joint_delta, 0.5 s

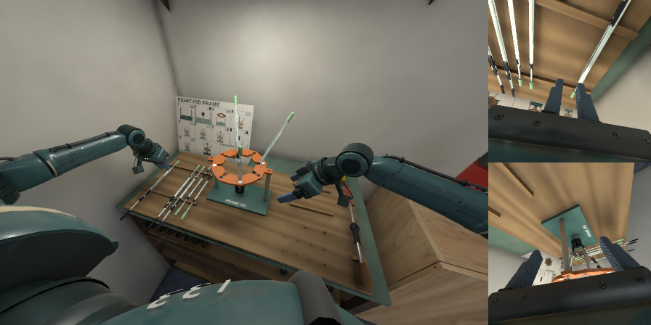R joints 75 32 -82 101 83 -57 -10, 479 7 934, 15 56 -82, -97 25 0, 95. L joints 46 76 -56 84 77 -60 12, 494 523 864, 35 3 -93, -9 100 0, 22. Torso joints 390. Base. Head 19 40. Camera 110 28 1328, 72 25 -64, 33 -95 0

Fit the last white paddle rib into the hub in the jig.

R500500500500501500499500 L547396493282524393310500 B500500500 E500500
